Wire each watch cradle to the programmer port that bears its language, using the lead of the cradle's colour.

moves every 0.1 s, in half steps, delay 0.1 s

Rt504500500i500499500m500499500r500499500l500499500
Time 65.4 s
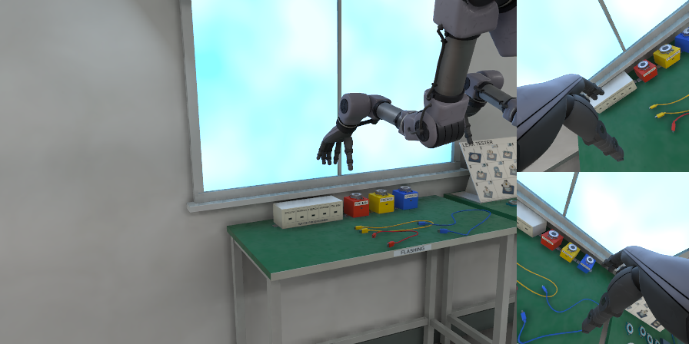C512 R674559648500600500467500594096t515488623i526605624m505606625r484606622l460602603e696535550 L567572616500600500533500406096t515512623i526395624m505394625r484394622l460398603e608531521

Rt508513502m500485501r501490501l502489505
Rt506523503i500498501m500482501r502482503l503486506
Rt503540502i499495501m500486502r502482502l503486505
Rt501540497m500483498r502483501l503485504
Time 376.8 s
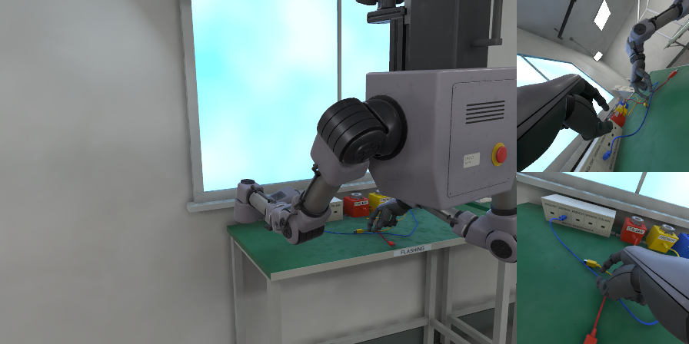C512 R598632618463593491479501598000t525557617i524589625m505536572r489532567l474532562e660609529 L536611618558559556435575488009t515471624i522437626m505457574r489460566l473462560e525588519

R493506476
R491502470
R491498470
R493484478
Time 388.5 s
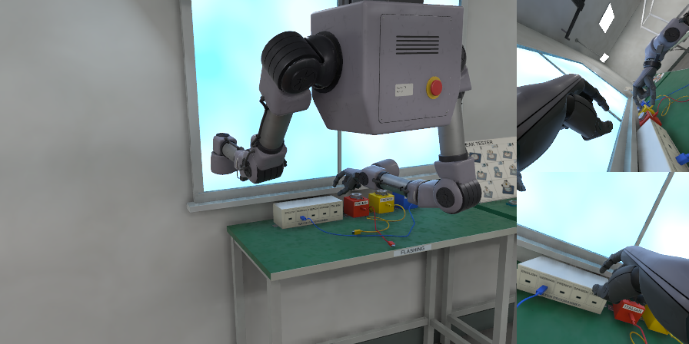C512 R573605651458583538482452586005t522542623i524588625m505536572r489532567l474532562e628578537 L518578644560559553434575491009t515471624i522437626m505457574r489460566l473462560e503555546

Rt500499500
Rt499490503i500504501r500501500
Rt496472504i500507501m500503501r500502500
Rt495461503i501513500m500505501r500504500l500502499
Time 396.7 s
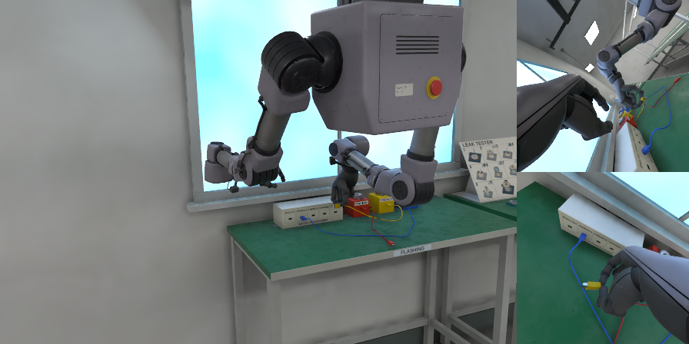C512 R567612632497592461475537590000t515539608i521552610m505545566r488542559l472539553e604578553 L515588631564564543428570504009t515471624i522437626m505457574r489460566l473462560e499556544

R418474513468484502500
R416474513468484502500
R418474513468484500500
R420474513470486500500
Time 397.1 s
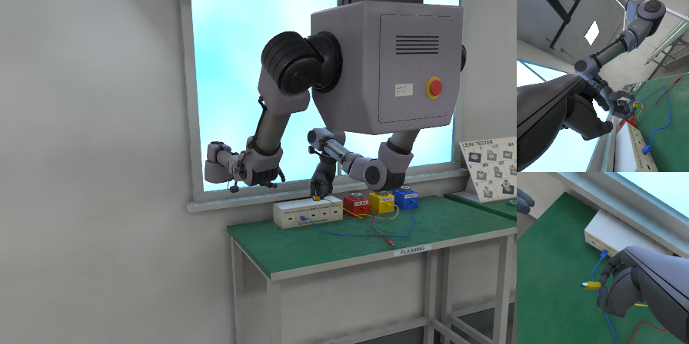C512 R550606634502581441465556575000t515539608i521552610m505545566r488542559l472539553e589571569 L515588631564564543428570504009t515471624i522437626m505457574r489460566l473462560e500556544

R418474513470486502500
R420476513470486502500
R422476513472486502500
R430480509474486502500
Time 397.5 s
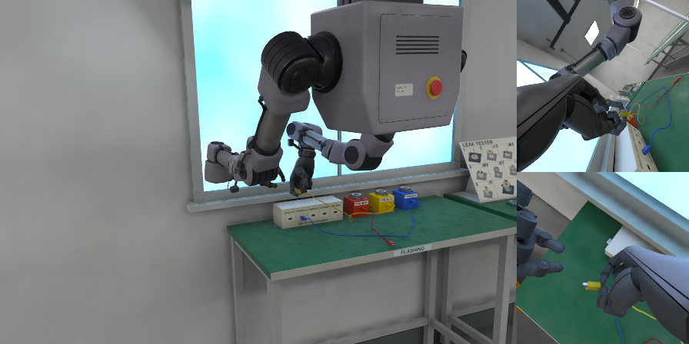C512 R534601636509566425457570557000t515539608i521552610m505545566r488542559l472539553e577559584 L516588631564564543428570504009t515471624i522437626m505457574r489460566l473462560e500556544

R448484505482490500500
R470492504490496500500
R486498500494498500500
hold
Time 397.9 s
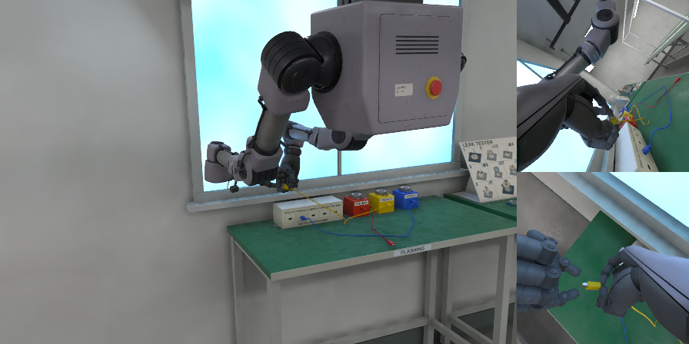C512 R524597637513556419454576545000t515539608i521552610m505545566r488542559l472539553e569545595 L515588631564564543428570504009t515471624i522437626m505457574r489460566l473462560e499556544

R500500500
hold
hold
L504504502500498500500
L508508504500496502500
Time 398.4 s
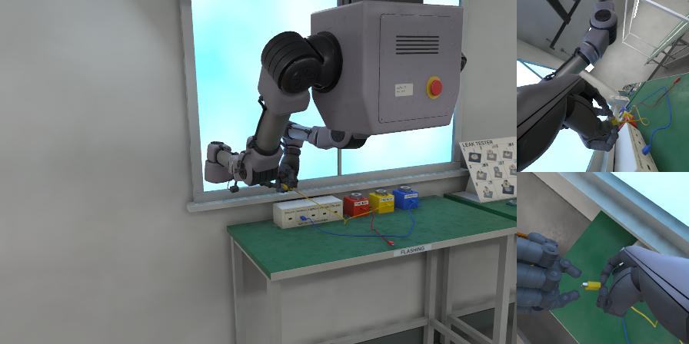C512 R524597637514556418454576545000t515539608i521552610m505545566r488542559l472539553e569544596 L516588631564564543428570504009t515471624i522437626m505457574r489460566l473462560e499556544

L512512508500494502500
L514514510500494500500
L514514510500496500500
L512512510
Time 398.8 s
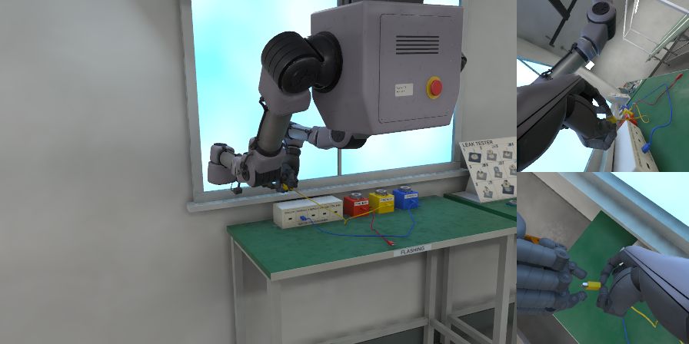C512 R524597637514556418454576545000t515539608i521552610m505545566r488542559l472539553e569544596 L518590633562564545428569501009t515471624i522437626m505457574r489460566l473462560e502557544

L508508510
L504504508
L502502504
hold
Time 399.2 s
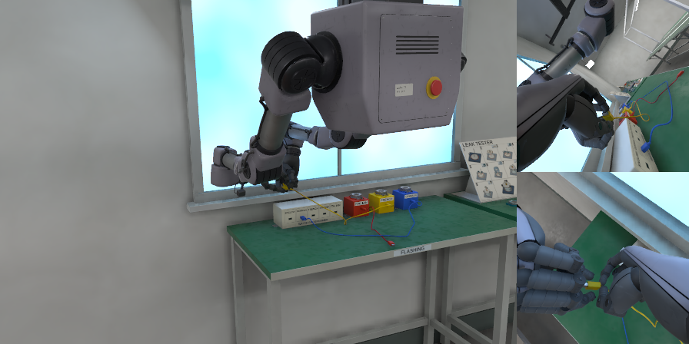C512 R524597637514556418454576545000t515539608i521552610m505545566r488542559l472539553e569544596 L519592635562564545428569501009t515471624i522437626m505457574r489460566l473462560e502556545

hold
hold
Lt500497500i499505499
Lt500496500i499506499
Li499506500
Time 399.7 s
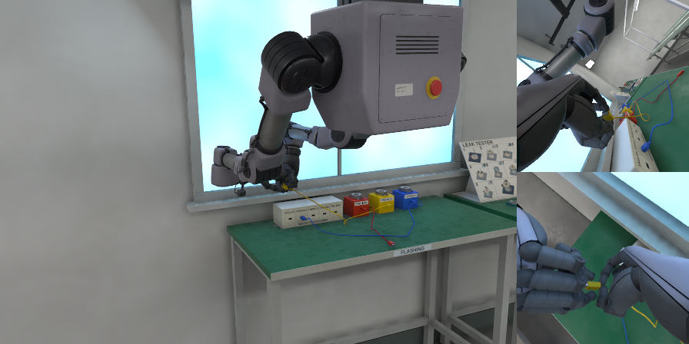C512 R524597637514556418454576545000t515539608i521552610m505545566r488542559l472539553e569544596 L520592635562564545428569501006t515469624i522439626m505457574r489460566l473462560e502556546

Lt500496500i499504500
Lt500497500i499504500
Lt500497500i500504500
Li500501500
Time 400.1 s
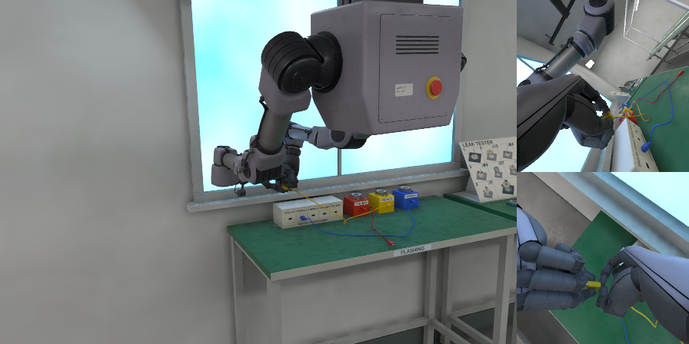C512 R524597637514556418454576545000t515539608i521552610m505545566r488542559l472539553e569544596 L520592635562564545428569501000t515466624i521444626m505457574r489460566l473462560e502556546

Lt501495498i500507497r500500499l500500499
Lt501489496i499513494m500500497r500500497l500500497
Lt502484494i499518492
Li499516493m500500497r500500497
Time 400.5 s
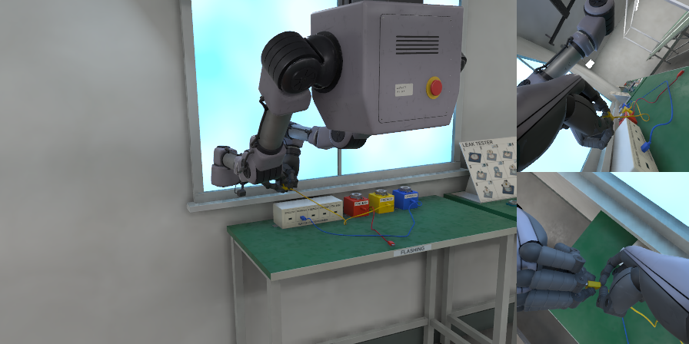C512 R524597637514556418454576545000t515539608i521552610m505545566r488542559l472539553e569544596 L520592635562564545428569501000t514464624i521446625m505457572r489460564l473462558e502556546

Rt502505497i500494496r500500499l500500499 Lm500500497r500500497l500500498
Rt502506497m500500498 Lm500500497l500500498
Rr500501498l500500498 Lm500500497r500500497l500500498
Lm500500497l500500498
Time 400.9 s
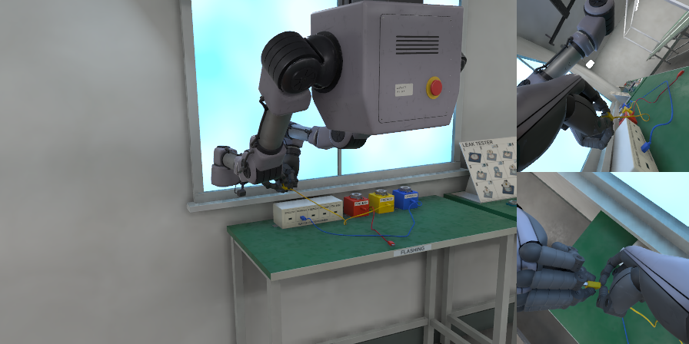C512 R524597637514556418454576545000t515539608i521552610m505545565r488542558l472539552e569544596 L520592635562564545428569501000t513464623i521446625m505457568r489460561l473462555e502556546

Lt504485495m500500497r500499497l500499498
hold
R502500500502506504500 L500500500496498496500m500499497r500499498l500499498
R502500500504514512500 L498500502488494490500
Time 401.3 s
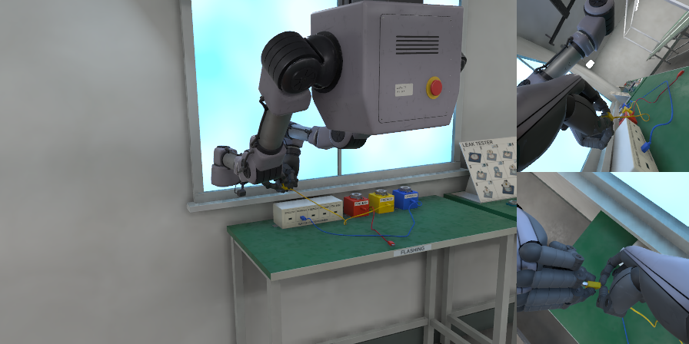C512 R524597637513556418454576545000t515539608i521552610m505545564r488543557l472539551e569544596 L520592635562564545428569500000t514463623i521446625m505457565r488459558l473461553e502556546

R504500500504520516500 L498502502480492484500r500499498l500499498
R502500500504522516500 L498500502478492482500
R502500500504524516500 L496500504478492482500
R502500498506524516500 L496502502478492482500
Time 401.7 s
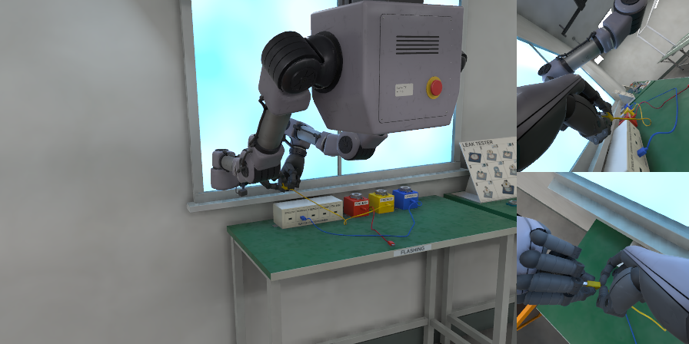C512 R524597637496560420453570554000t515539608i521552610m505545564r488543557l472539551e574552591 L519592635567563540436576487000t513463623i521446625m505456563r488458556l472460551e501555546

R504500498506524514500t501504498i499495497 L498502502480492482500
R502500500506524514500 L496502502480492484500
R502500500506526512500t501506498l500500501 L496500502480492484500t507486495m500499499r500499500l500499500
R502500498508526512500 L496502502478490482500
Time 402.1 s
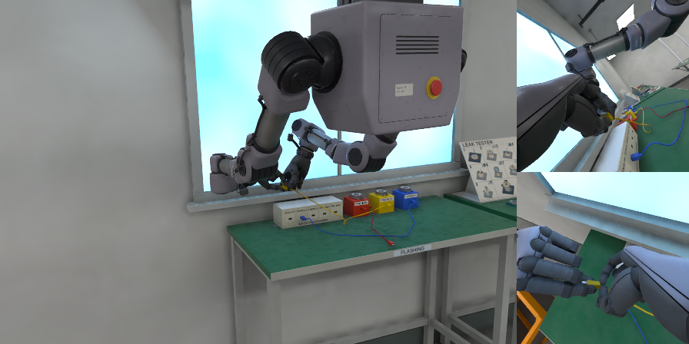C512 R524597637476562425457562565000t515538608i521552610m505545564r488543557l472539551e580560585 L519592635572560534447580472000t512463623i521446625m505456563r488458556l472460551e499554546

R502500498510526512500 L498502502478490482500
R502500498510526510500t502506497i500494496m500500499r500500499l500501499 L498502502478492482500
R500500500506520508500 L498502502484494486500
R500500500504510504500
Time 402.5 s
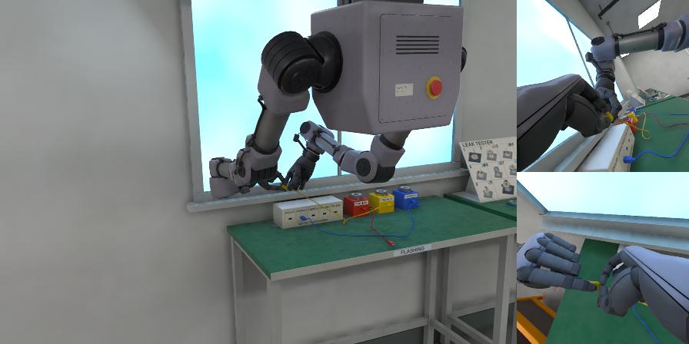C512 R524597637458564436466554577000t514539609i521552610m505545563r488543556l472540551e584567576 L519592636577556530459580456000t514463623i521446625m505455562r488457556l472460551e499555545

hold
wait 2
Li499517492
Rt502508496i499492495
Rt503512494i499488493r500500501
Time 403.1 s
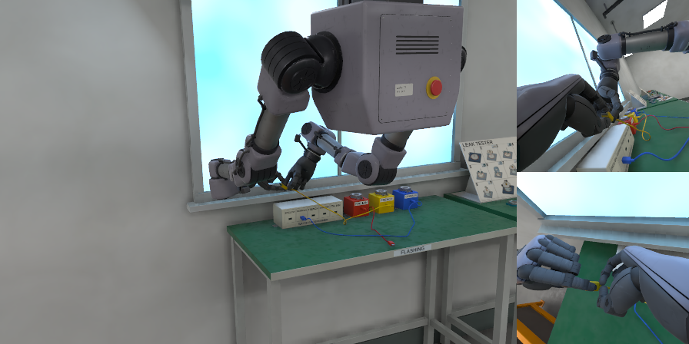C512 R523598637456565437467553578000t514539609i521552610m505545563r488543556l472540551e585568574 L519592636578555530461580455000t514463623i521446625m505455562r488457556l472460551e498555545

Rt503513492i499487491
Rt503514492i499487491
Rr500500499
hold
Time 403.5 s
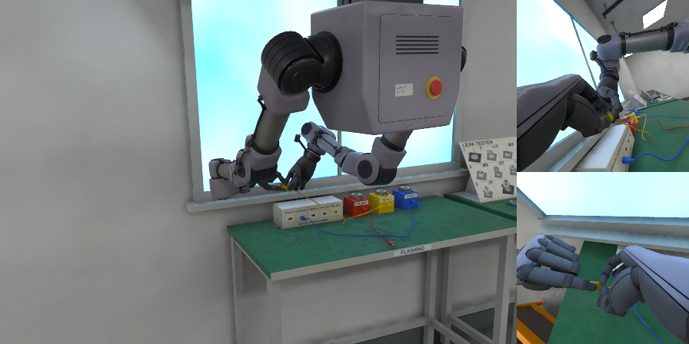C512 R523598637456565437467553578000t514539608i521552610m505545563r488543557l472540551e585568574 L519592636578555530461580455000t514463623i521446625m505455562r488457556l472460551e499555545

Ri499487491
Lt505489497i499513495
Lt502496499i500504498
Lt500501500i500499500
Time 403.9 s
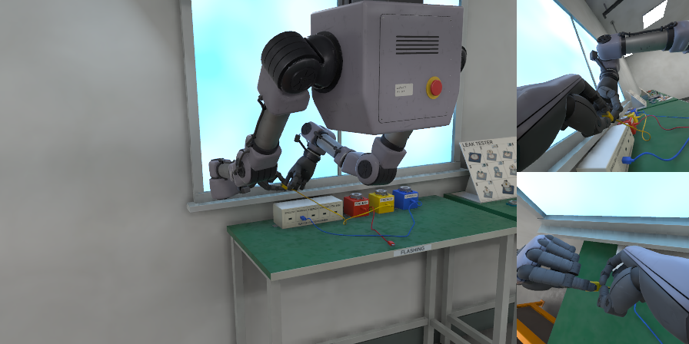C512 R523598637456565437467553578000t514540608i521552610m505545563r488543555l472540551e585568574 L519592636578555530461580455000t514463623i521445625m505455562r488457556l472460551e499555545

hold
Lt500502500
Li500500499
Lt500503500i500498499
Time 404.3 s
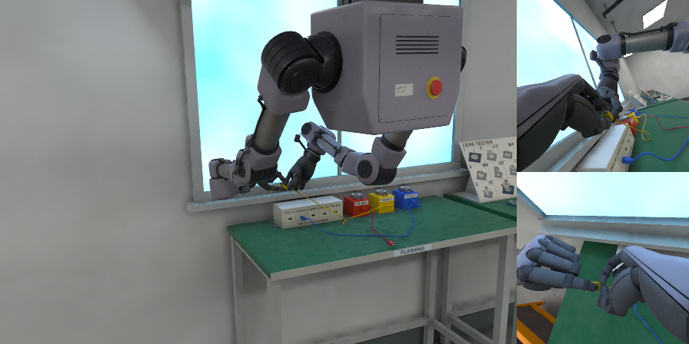C512 R523598637456565437467553578000t514540608i521552610m505545563r488543555l472540551e585568574 L519592636578555530461580455001t514465623i521443626m505455562r488457556l472460551e499555545

Lt500505500i501494499m500501503r500501503l500501502
Li501493500m500502507r500503506l501502505
Rt503510495i499490494r500500501 Lt501503501m500501508r500503507l501503506
Rt503506497i499493496m500500501r500500502l500499501 Li500498501m500501507r500502506l500502505
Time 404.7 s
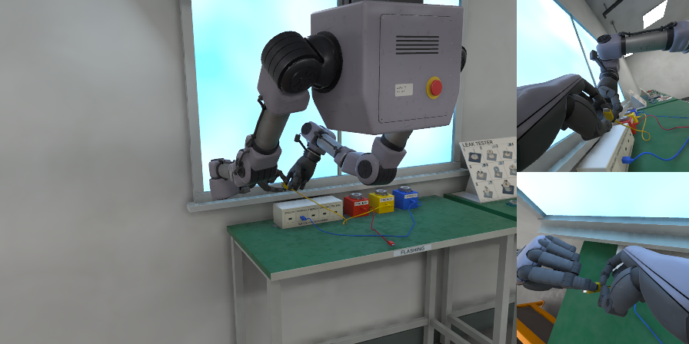C512 R523597637456565437467553578000t513540608i521551610m505545563r488543555l472540551e585568574 L519592636578555530461580455008t514469623i522436625m505457567r488459560l473461554e499555545

Rt503504498i500495497m500500503r500499503l500499502 Lt501501501i500501501m500500505r500500504l500501504
Rm500499504r500499503l500499503 L498498500i500502500r500500503
Rm500499504r500499503l500499503 L494494496
L488488490m500500501
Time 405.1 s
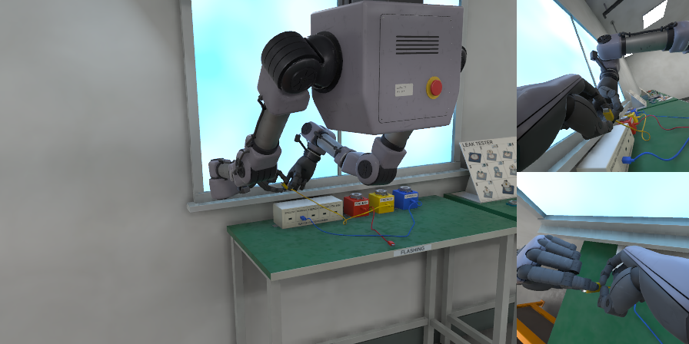C512 R524598637456565437467553578000t513539608i521551610m505544566r488542559l472539553e585568574 L518592636578555530461580455009t515471625i522436626m505457573r489460565l473463559e498555545

L482484484
Rm500500502r500499502l500500501 L478478482
L480480484
L484484488
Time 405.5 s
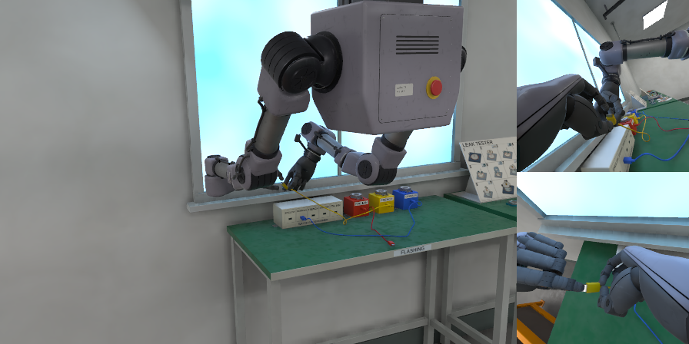C512 R524598637456565437467553578000t513539608i521551610m505543569r489541561l473539555e585568574 L514588633578555530460580454009t515471625i522437625m505457574r489460566l473463559e498559541

L492492494
hold
hold
hold
R502498500498504498500
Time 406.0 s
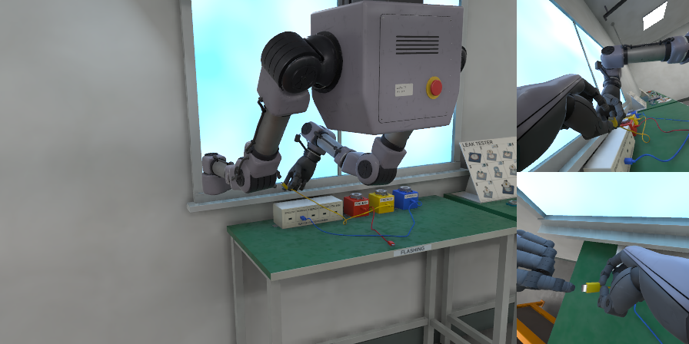C512 R524598637456565437467553578000t513539608i521551610m505544570r489541562l473539555e585568574 L513587632578555530461580455009t515471625i522437625m505457574r489460566l473463559e498560539

R506496500496510496500
R512494502494518492500
R516492502490524490500
R520492502488530488500
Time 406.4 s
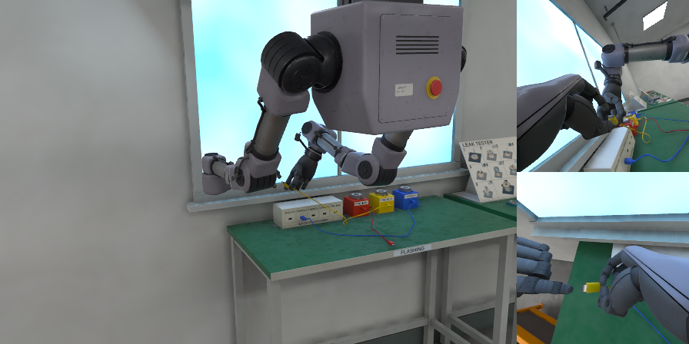C512 R525597638453564439476557579000t513539608i521551610m505544570r489541562l473539555e585568573 L513587632578555530461580455009t515471625i522437625m505457574r489460566l473463559e498560539

R522494504486534484500
R524498502486534484500
R522500502488534484500
R522504502488534484500
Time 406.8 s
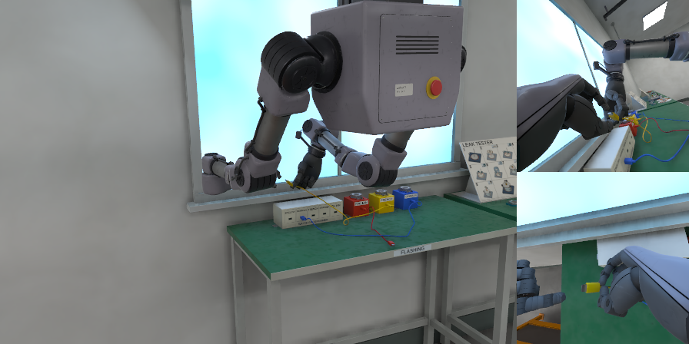C512 R530596638446564445501566575000t513539608i521551610m505544570r489541562l473539555e584569572 L513587632578555530461580455009t515471625i522437625m505457574r489460566l473463559e498560539

R522506502486534484500
R522510502486534484500
R524512502486536484500
R522514502488534484500
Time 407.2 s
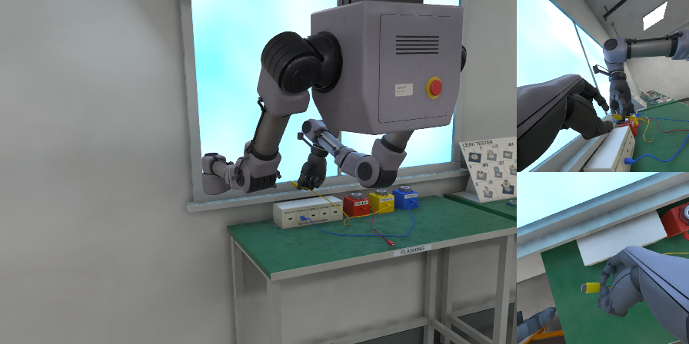C512 R534597639440565454527571565000t513539608i521551610m505544570r489541562l473539555e584569570 L513587632578555530461580455009t515471625i522437625m505457574r489460566l473463559e498560539

R524516502488534484500
R522518502486534484500
R522522502486536484500
R522524504488536484500
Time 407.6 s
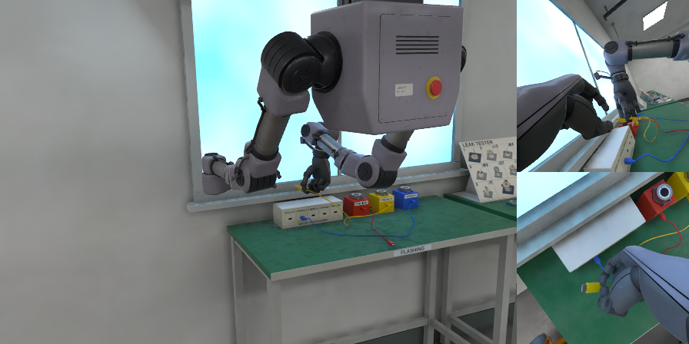C512 R538601640437568463549572549000t513539608i521551610m505544570r489541562l473539555e584569570 L513587632578555530461580455009t515471625i522437625m505457574r489460566l473463559e498560539

R522526502488534484500
R522528502486534484500
R522532502486534484500
R520534504488534486500
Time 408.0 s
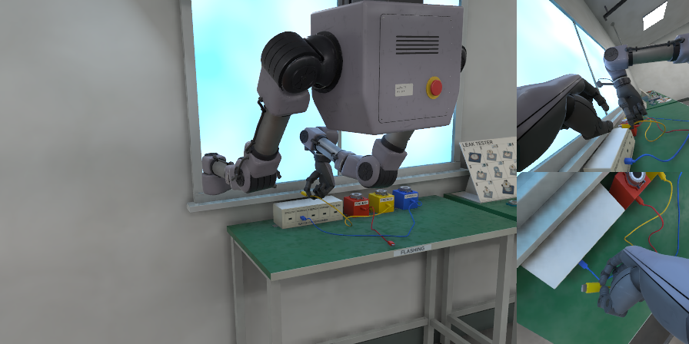C512 R543607641437572472567569527000t513539608i521551610m505544570r489541562l473539555e584569570 L513587632578555530461580455009t515471625i522437625m505457574r489460566l473463559e498560539

R520536502488534486500
R520538502486534484500
R520540502486534484500
R522544504488536484500
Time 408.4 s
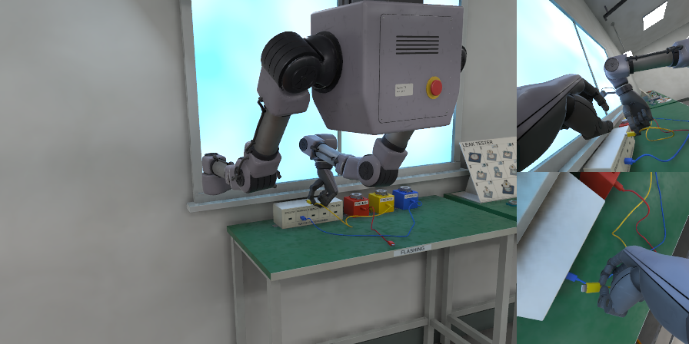C512 R547615641439576480578563502000t513539608i521551610m505544570r489541562l473539555e585569572 L513587632578555530461580455009t515471625i522437625m505457574r489460566l473463559e498560539

R522546502488536484500
R520548502488532486500
R516544502490528488500
R512532502492520490500
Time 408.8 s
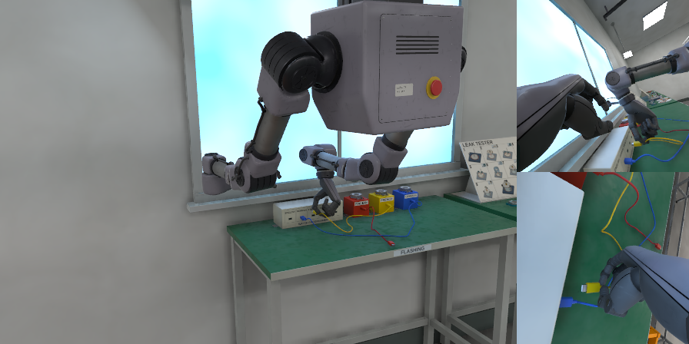C512 R552624642443581488581554478000t513539608i521551610m505544570r489541562l473539555e586568576 L513587632578555530461580455009t515471625i522437625m505457574r489460566l473463559e498560539

R508522500494514494500
hold
R502504500
hold
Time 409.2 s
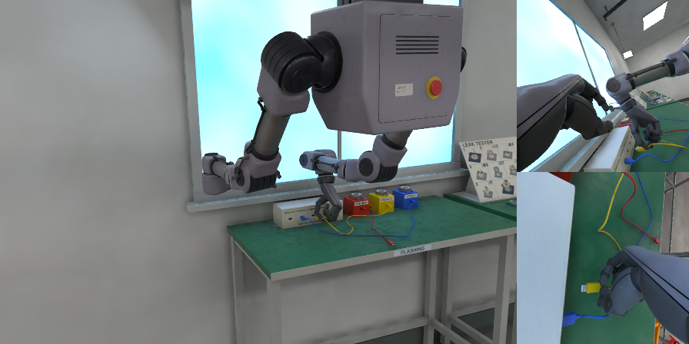C512 R553628642445583490581550469000t513539608i521551610m505544570r489541562l473539555e587567578 L513587632578555530461580455009t515471625i522437625m505457574r489460566l473463559e498560539

hold
R498502506
R496504514502500504500
R492504522502498508500
R492504526502498508500
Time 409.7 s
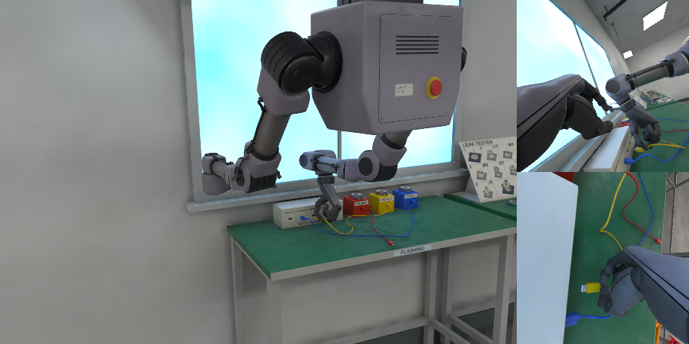C512 R553629643444582490580551469000t513539608i521551610m505544570r489541562l473539555e587566579 L513587632578555530461580455009t515471625i522437625m505457574r489460566l473463559e498560539

R494504526502498506500
R494502520
R496500512
R496500506
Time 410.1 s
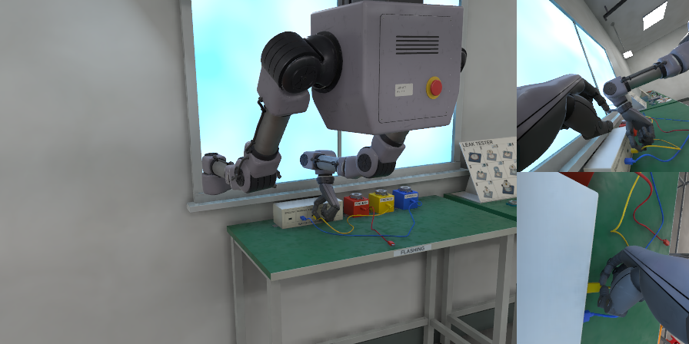C512 R551630648441580490579555471000t513539608i521551610m505544570r489541562l473539555e587564584 L513587632578555530461580455009t515471625i522437625m505457574r489460566l473463559e498560539

R498500504
R498500506
R498498506
R496498508
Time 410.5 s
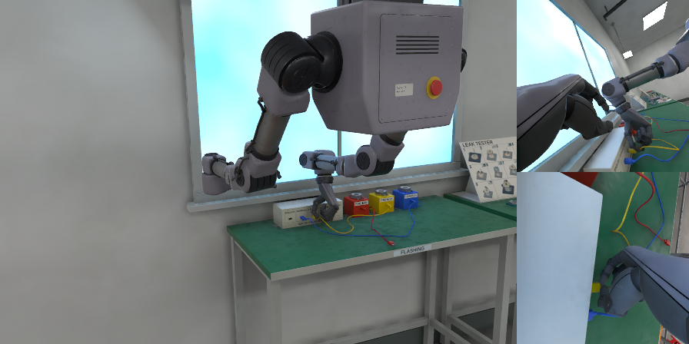C512 R551630649441580490579555471000t513539608i521551610m505544570r489541562l473539555e586563585 L513587631578555530461580455009t515471625i522437625m505457574r489460566l473463559e498560539

hold
hold
hold
R496496508
R494494512
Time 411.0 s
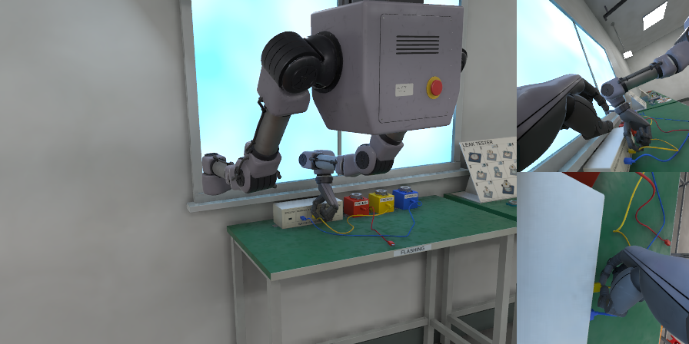C512 R551630650441580490579554471000t513539608i521552610m505544570r489541562l473539555e586563586 L513587631578555530461580455009t515471625i522437625m505457574r489460566l473463559e498560539

R492492516
R490492520
R490492522
R490490522
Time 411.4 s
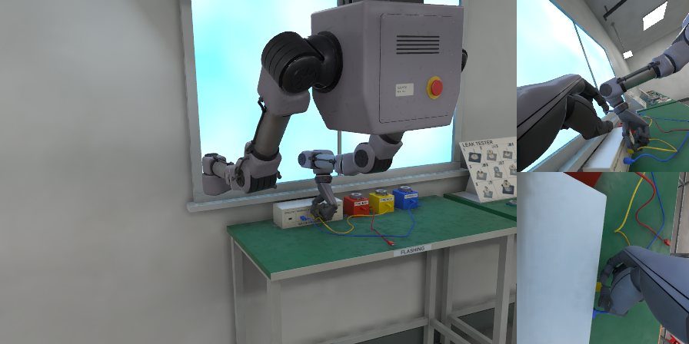C512 R550630651441580490579554470000t513540608i521552610m505544570r489541562l473539555e585561587 L513587631578555530461580454009t515471625i522437625m505457574r489460566l473463559e498560539

hold
hold
R496496510t504506497i500492495m500500499r500501499
R498498506
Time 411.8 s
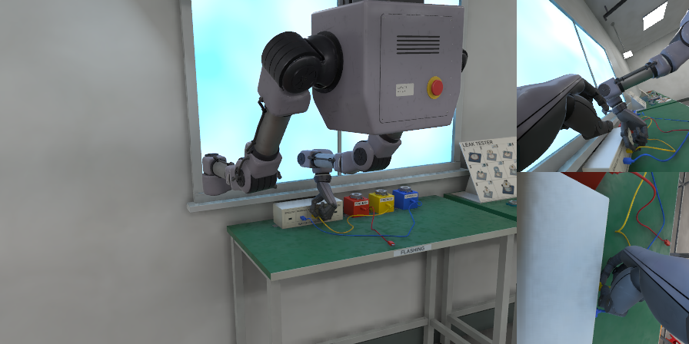C512 R550629652441580490579554470000t513540608i521553610m505544570r489541562l473539555e584560588 L513587631578555530461580454009t515471625i522437625m505457574r489460566l473463559e498560539

R502500500t504507497i499491495m500500498r500501498l500500499
R504502496
Rt504509496i499490494m500500498r500500498l500500498
Rt503506497i499493496
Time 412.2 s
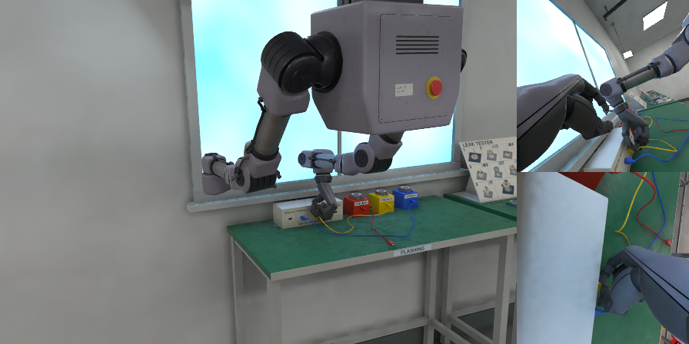C512 R550629651441580491578555471000t513540608i521552610m505544568r488542560l473539555e585562587 L513587632578555530461580455009t515471625i522437625m505457574r489460566l473463559e498560539

R500500498500500500500t503504498i500495497m500501500r500499500l500500501
hold
Rm500500502r500500502
hold
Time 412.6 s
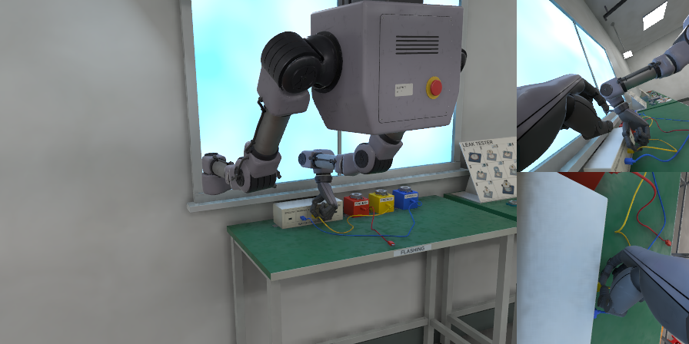C512 R550629651441580491578555471000t513539609i521552610m505544568r488541560l473539555e585562587 L513587632578555530461580455009t515471625i522437625m505457574r489460566l473463559e498560539

hold
R502502498
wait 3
R500500498
R500500496
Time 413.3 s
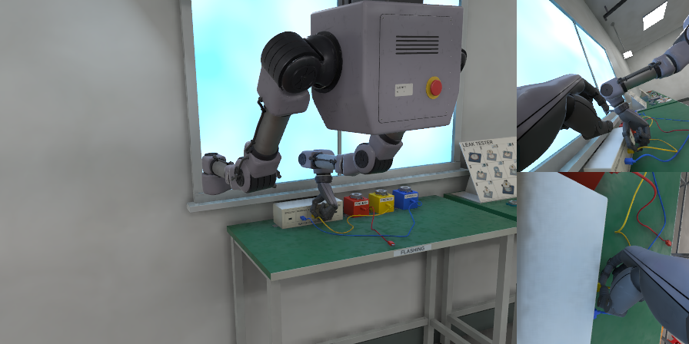C512 R550630651441580491578555471000t514539609i521552610m505544569r488541561l473539555e586562586 L513587632578555530461580455009t515471625i522437625m505457574r489460566l473463559e498560539

hold
R502500494
hold
hold
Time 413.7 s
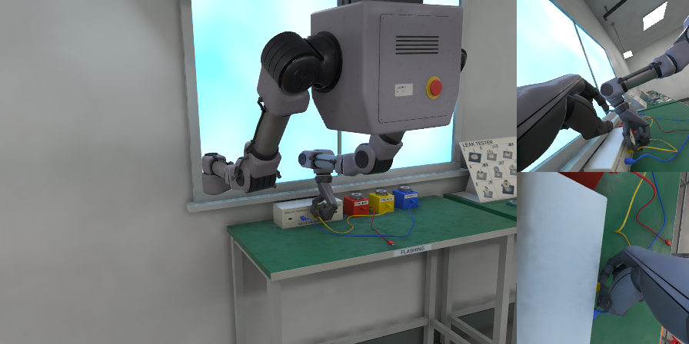C512 R550629651441580491578555471000t514539609i521552610m505544569r488541561l473539555e586562586 L513587632578555530461580455009t515471625i522437625m505457574r489460566l473463559e498560539

hold
Rt502505497i500496497m500500501r500499501l500499501
Rt501500498i500501498m500500503r500499503l500499502
Rt501495499i501507499m500500505r500499504l500499503
Rt501494500i501508500r500500504l500500503
Rt501494501i501507501
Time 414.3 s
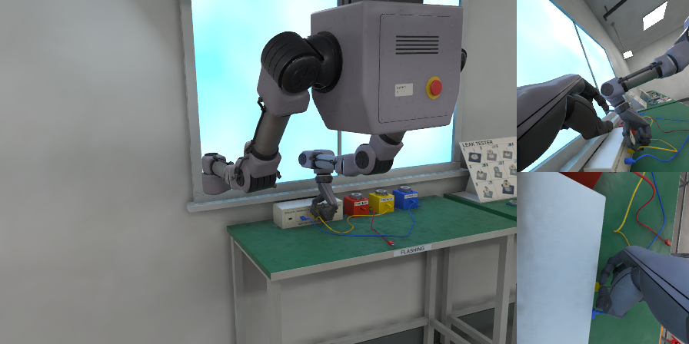C512 R551629650441580490579555471000t515536608i522556609m505544573r489540564l473538558e586562586 L513587632578555530461580455009t515471625i522437625m505457574r489460566l473463559e498560539

Rt500497500m500500501r500500501
hold
hold
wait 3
R504496500
